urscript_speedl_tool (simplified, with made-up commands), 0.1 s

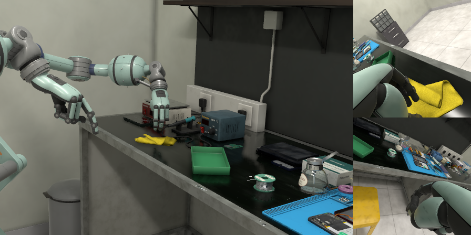R -240 268 945, 1 100 0, 99 -1 -10, 0, tips 33 78 94, 29 109 121, 5 40 64, -10 38 59. L -58 407 1539, -1 100 -3, -23 2 97, 22, tips 16 -28 125, 24 -65 126, 6 -65 125, -10 -40 66. Camera 460, 1 23 97, 100 -4 0

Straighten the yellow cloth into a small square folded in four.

right: speedl(in_tool([0.000, 0.000, 0.000, 0.00, 0.00, 0.00]), a=5)
right: rq_move(255)
right: set_thumb([0.000, 0.000, 0.000])
right: set_index([0.000, 0.000, 0.000])
right: set_middle([0.000, 0.000, 0.000])
right: set_ring([0.000, 0.000, 0.000])
left: speedl(in_tool([0.004, -0.014, 0.060, 0.00, 0.01, 0.10]), a=5)
left: rq_move(198)
left: set_thumb([0.000, 0.000, 0.000])
left: set_index([0.000, 0.000, 0.000])
left: set_middle([0.000, 0.000, 0.000])
left: set_ring([0.000, 0.000, 0.000])
